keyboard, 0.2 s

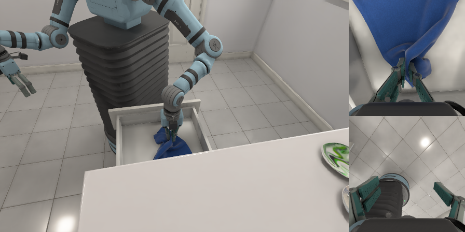R -653 534 635, 0 100 0, -84 0 55, 120. L 11 638 474, 0 100 0, -99 0 -14, 8. Camera 1270, 3 73 68, 100 -4 0

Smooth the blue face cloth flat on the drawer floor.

L> a11 f6 s2 x1
